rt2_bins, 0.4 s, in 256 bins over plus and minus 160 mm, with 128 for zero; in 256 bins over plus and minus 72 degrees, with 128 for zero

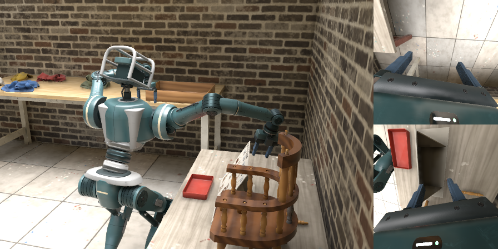R 126 -675 284, 9 29 -95, 47 -86 -22, 56. L 501 165 370, 0 0 -100, 0 100 0, 110. Base. Camera -1457 -996 965, 86 39 -32, 41 -91 0

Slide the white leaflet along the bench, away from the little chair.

0 118 151 131 155 132 103 125 128 128 128 128 128 128 0 128 128 128
